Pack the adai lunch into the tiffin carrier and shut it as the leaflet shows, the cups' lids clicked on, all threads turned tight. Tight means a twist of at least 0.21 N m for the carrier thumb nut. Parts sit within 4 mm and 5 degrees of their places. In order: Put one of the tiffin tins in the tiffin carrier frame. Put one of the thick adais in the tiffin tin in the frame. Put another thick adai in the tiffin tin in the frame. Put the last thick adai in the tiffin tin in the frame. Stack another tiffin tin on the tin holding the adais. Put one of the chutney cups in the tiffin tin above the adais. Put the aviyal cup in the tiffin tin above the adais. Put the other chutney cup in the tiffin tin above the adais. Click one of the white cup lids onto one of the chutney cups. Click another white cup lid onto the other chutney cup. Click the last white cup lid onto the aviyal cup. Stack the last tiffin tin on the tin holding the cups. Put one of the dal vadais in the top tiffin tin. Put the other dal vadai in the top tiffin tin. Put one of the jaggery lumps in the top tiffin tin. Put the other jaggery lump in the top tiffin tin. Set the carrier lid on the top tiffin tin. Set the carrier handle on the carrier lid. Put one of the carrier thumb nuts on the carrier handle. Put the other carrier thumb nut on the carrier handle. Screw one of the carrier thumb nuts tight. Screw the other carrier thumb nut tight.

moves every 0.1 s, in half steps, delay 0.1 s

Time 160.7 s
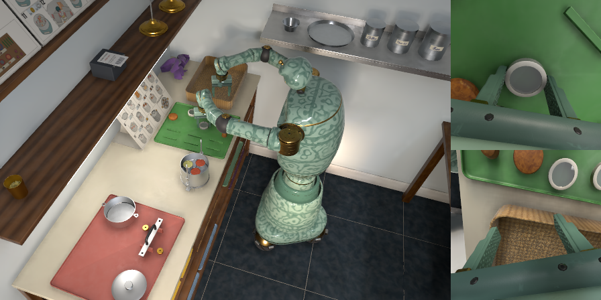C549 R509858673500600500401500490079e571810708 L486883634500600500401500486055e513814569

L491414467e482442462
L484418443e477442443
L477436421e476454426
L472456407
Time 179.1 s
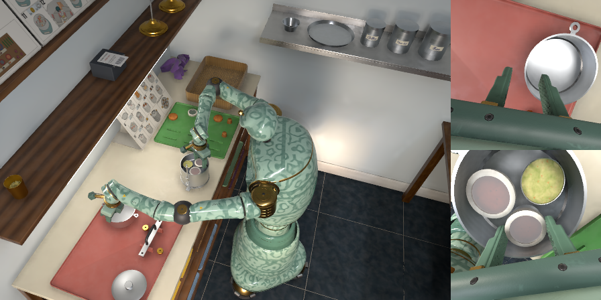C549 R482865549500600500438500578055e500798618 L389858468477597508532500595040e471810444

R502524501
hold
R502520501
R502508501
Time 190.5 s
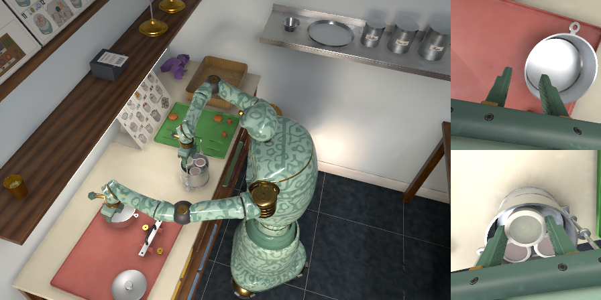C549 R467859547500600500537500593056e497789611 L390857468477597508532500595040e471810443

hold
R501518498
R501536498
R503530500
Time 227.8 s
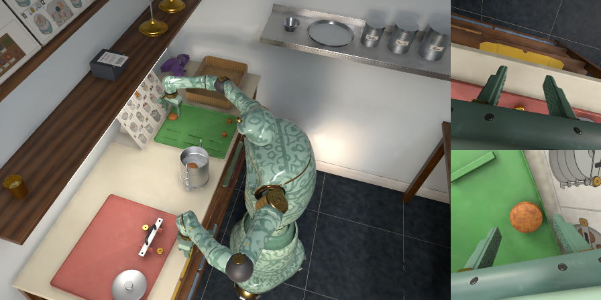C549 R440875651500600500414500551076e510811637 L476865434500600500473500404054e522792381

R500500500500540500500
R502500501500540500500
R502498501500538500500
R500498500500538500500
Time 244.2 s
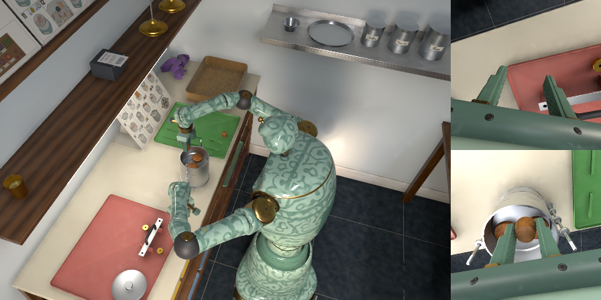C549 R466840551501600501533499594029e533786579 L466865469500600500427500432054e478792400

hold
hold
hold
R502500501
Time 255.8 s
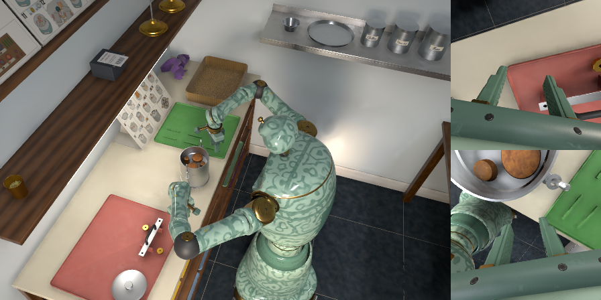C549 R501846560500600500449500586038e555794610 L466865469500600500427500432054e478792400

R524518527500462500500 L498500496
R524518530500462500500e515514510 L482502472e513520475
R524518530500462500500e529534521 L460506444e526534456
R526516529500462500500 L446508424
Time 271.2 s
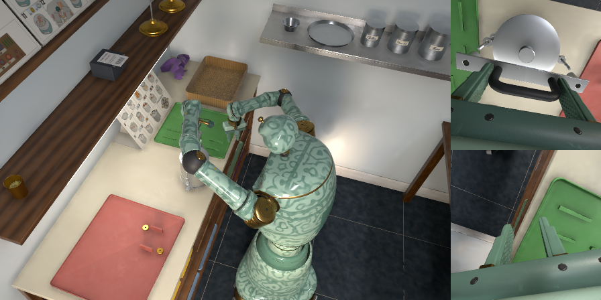C549 R525865591500600500405500469038e588819624 L475823544500600500464499407091e482769472

hold
L507502498
L513506497
L510508498498498499500
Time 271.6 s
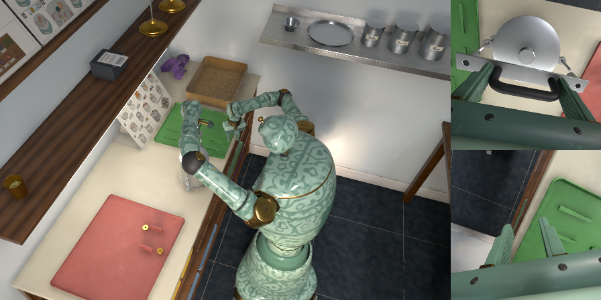C549 R525865591500600499405500469038e588819624 L476824544500600500464500407091e481769472

L504508498
L501508498500500500500
L501506498
L501504498
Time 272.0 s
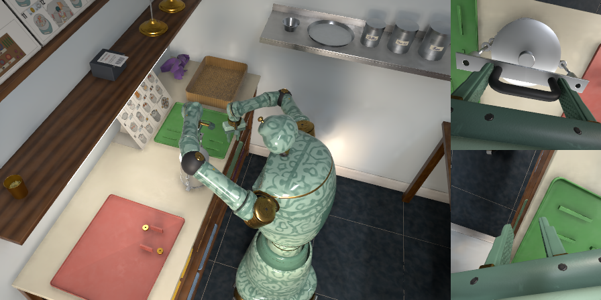C549 R525865591500600499405500469038e588819624 L477826544501600500464500407091e481770472

L501506498
L501508498
L501506498
L501504498
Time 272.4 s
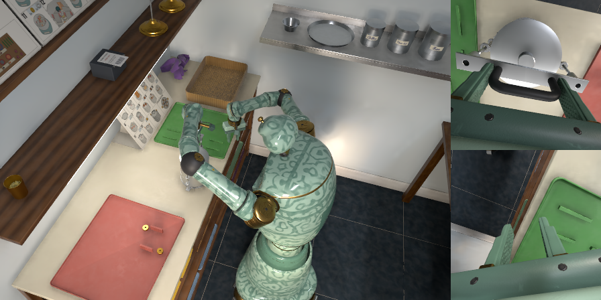C549 R525865591500600499405500469038e588819624 L477828544501600500464500407091e480771472

hold
hold
hold
L501518498
L501536498
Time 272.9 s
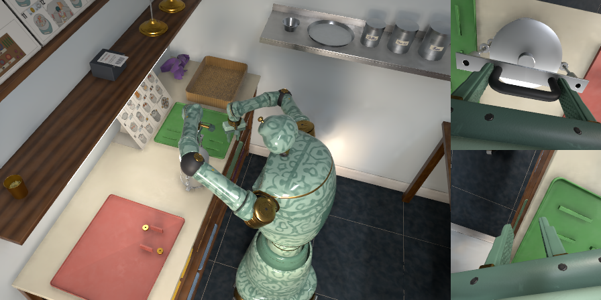C549 R525865591500600499405500469038e588819624 L477828544501600500464500407091e480771472

L501540498
L501532498
L501524498
L503516500
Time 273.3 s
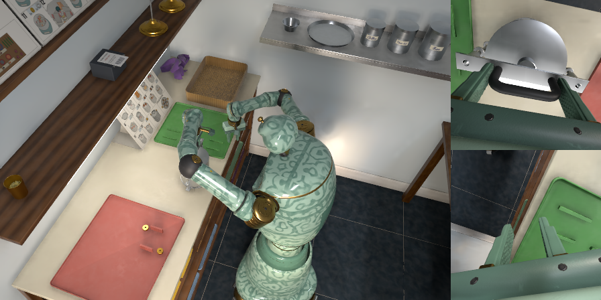C549 R525865591500600499405500469038e588819624 L477837544501600499464500407091e478775472

L501508498
L501502498
hold
hold
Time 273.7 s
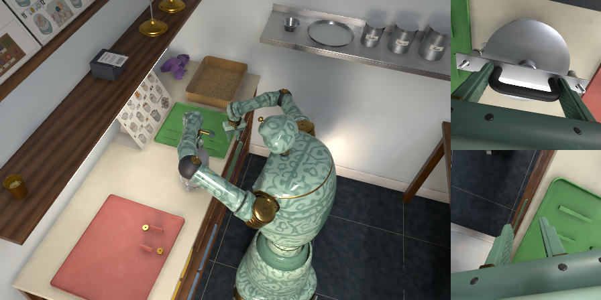C549 R525865591500600500405500469038e589819624 L477838544501600500464500407091e478776472

L501502498499500502513
hold
hold
hold
L500478500
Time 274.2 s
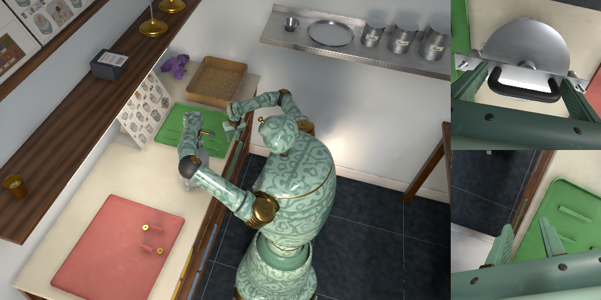C549 R525865591500600499405500469038e588819624 L477839544500600499464499407104e478776472

L500444500
L497416495
L490404484500498500500
L478422464501496498460
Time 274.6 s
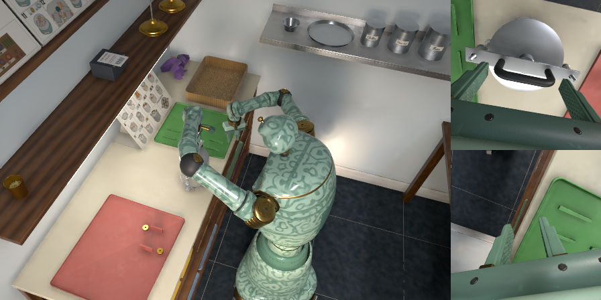C549 R525865591500600499405500469038e588819624 L476826543500600499464499407104e481769470

L460460439500496500460
L447502423498496499460
L444532420498494499484
L447548423500494500500
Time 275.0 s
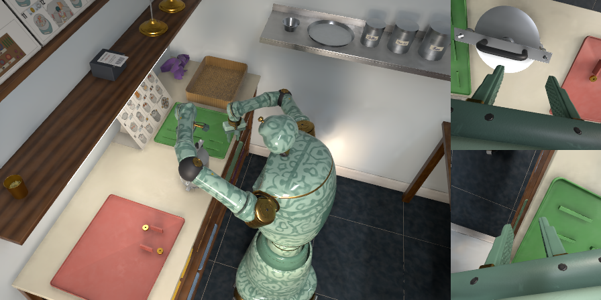C549 R525865591500600499405500469038e589819624 L469819532500600500467500406049e478767461

L447554423500496500500
L449554424500496500500
L450554425498494499500
L450554425
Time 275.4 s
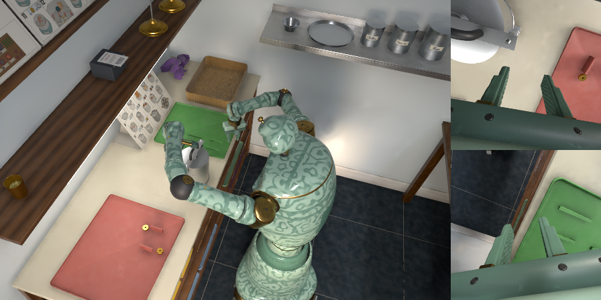C549 R525865591500600499405500469038e589819624 L456832514500600500471500404048e471776442

L449554424499496502500
L447554423499494502500
L450554425500494500500
L450556425500494500500
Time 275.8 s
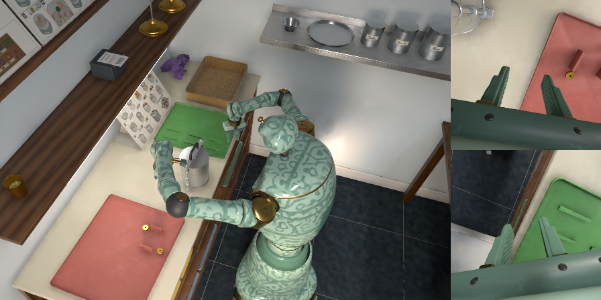C549 R525865591500600499405500469038e589819624 L445844498500600500475500403048e469785429

L449554424
L449554424499496502500
L450556425499494502500
L452560429
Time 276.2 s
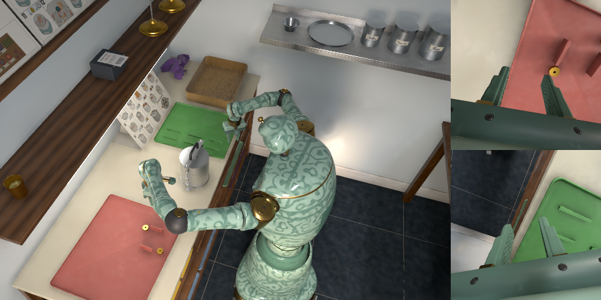C549 R525865591500600499405500469038e589819624 L435854484501600500477500403048e469791421

L455566432500496500500
L465570445500496500500
L475572464500494503500
L487558481
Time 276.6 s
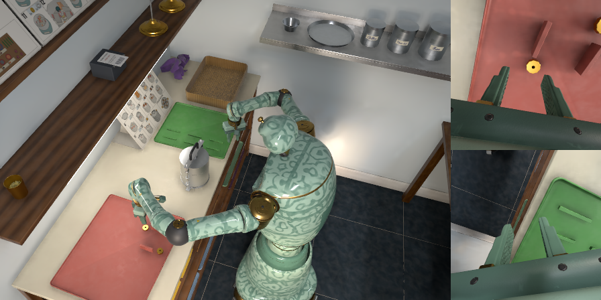C549 R525865591500600500405500469038e589819624 L425870470501600500481500402048e470802415

L498528493
L501504498500500500500
hold
hold
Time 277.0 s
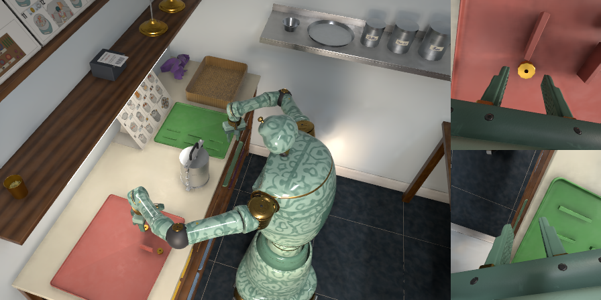C549 R525865591500600500405500469038e588819624 L424876468500600500483500402048e470803415

L502512501500500500494e499498504
L503526500
L501530498
L501526498
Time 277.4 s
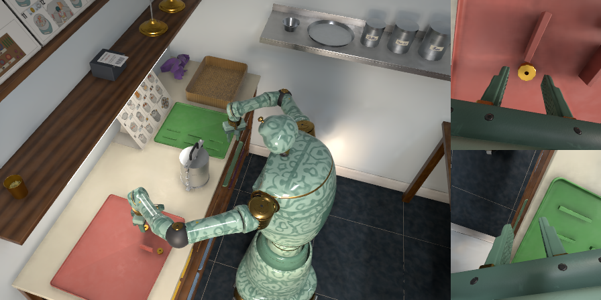C549 R525865591500600500405500469038e588819624 L424879468500600500483500402048e469804416

L503518500
L502508501
L500502500
hold
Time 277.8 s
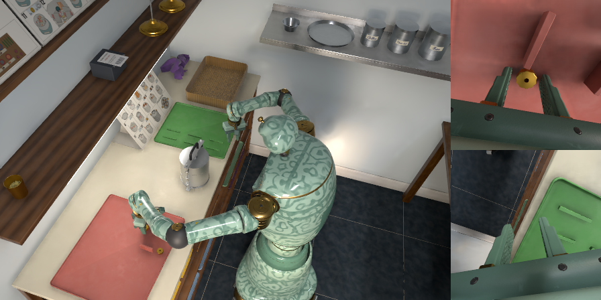C549 R525865591500600500405500469038e588819624 L424883468500600500483500402042e469806417

hold
L503500500500500500460
L503500500500500500460
L501500498500500500490
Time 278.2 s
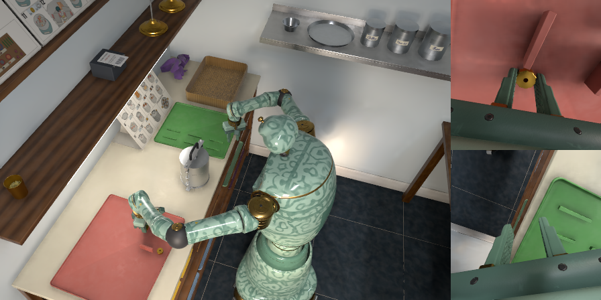C549 R525865591500600500405500469038e588819624 L424883468500600500483500402026e469806417

L500500500500500500490
L502494501500500500490
L504464511500498500500
L508434525500496500500
L521428553500494500500
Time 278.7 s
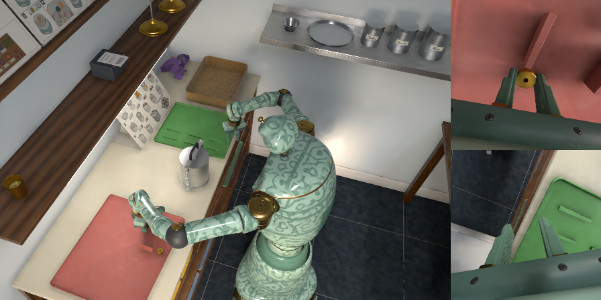C549 R525865591500600500405500469038e588819624 L424880469500600500483500401026e469805417

L531442579500494500500
L536454594500492500500
L538458599500492500500
L537458597500492500500e494466567
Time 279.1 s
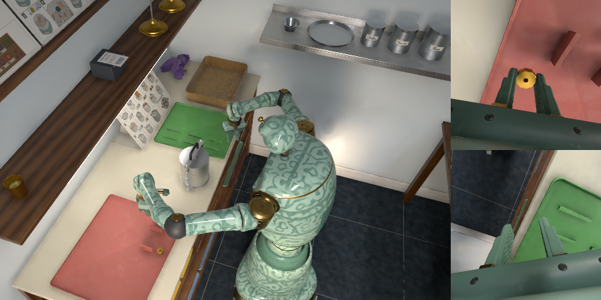C549 R525865591500600500405500469038e588819624 L430868484500600500488500401026e468798424

L537456597502492501500e496464574
L537458597502492501500
L538458596502492501500
L538458596502492501500
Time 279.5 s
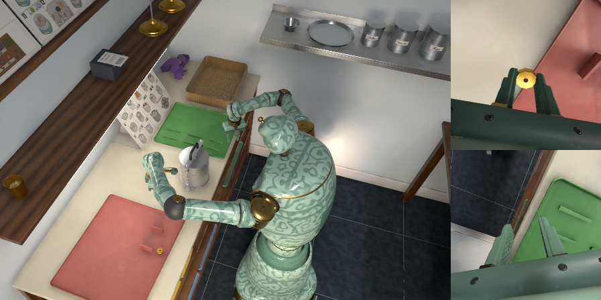C549 R525865591500600500405500469038e588819624 L439858507500600500495500400026e467790444

L537458597500492500500
L537458597501492498500
L539458597502494501500
L538458596502494501500
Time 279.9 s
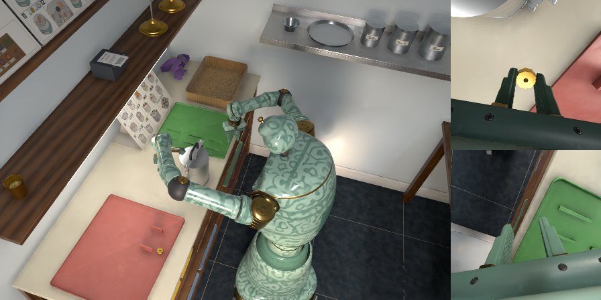C549 R525865591500600500405500469038e588819624 L446849528501600500501500400026e471786462

L538458596502492501500
L538458596502492501500
L539456597502492501500e550516600
L546458592502492501500e555526597
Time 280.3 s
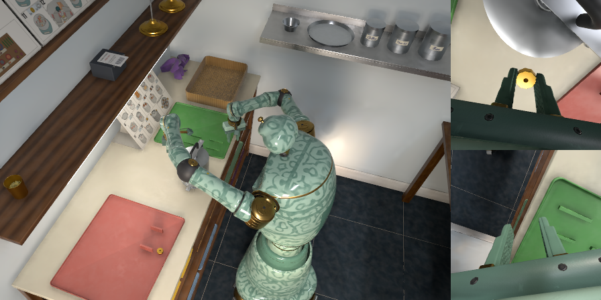C549 R525865591500600500405500469038e588819624 L454841548500600500506500400026e480786483

L555464584502492501500e563524593
L574468564502492501500e547506559
L590472538500492500500
L590480510502494501500
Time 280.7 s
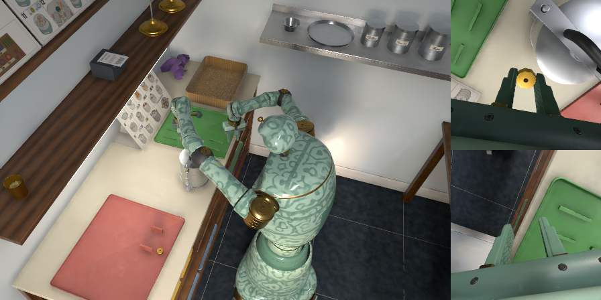C549 R525866591500600499405500469038e588819624 L468833564500600500512500401026e490787495

L581490489500494500500
L550498484
hold
hold
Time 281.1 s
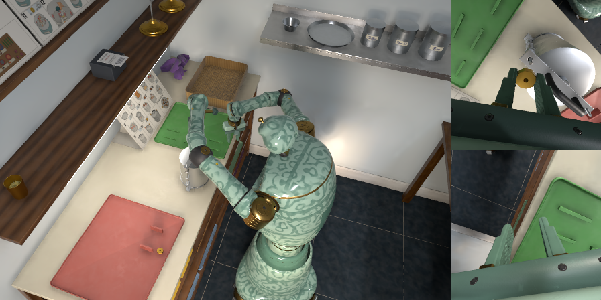C549 R525865591500600499405500469038e588819624 L481831563499600500515500401026e487783491

hold
L501498498
hold
L501498498
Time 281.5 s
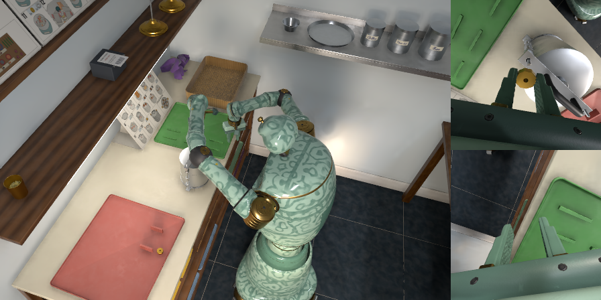C549 R525865591500600499405500469038e588819624 L481832563500600500515500401026e487783491

hold
hold
L516502500
L528504500
L521506499
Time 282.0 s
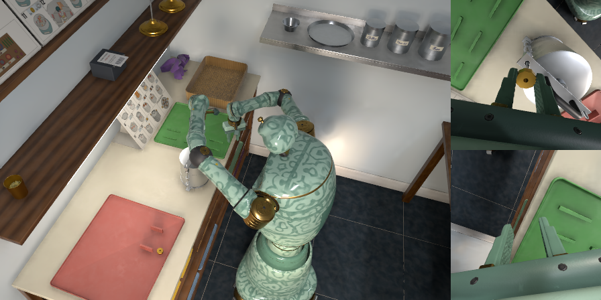C549 R525865591500600499405500469038e588819624 L484832563500600500515500401026e487783491

L507508498
L498508499
L497506497
L500506497
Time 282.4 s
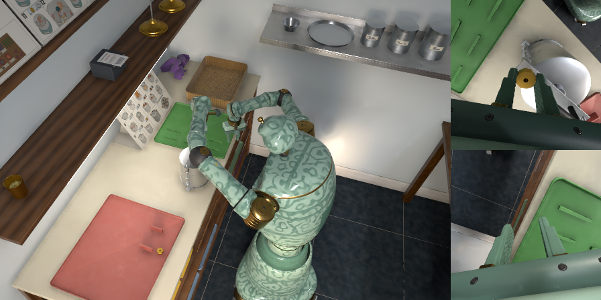C549 R525865591500600499405500469038e588819624 L485834563500600500515500401026e487784491

L500508497
L498510499
L500510500
L501506498
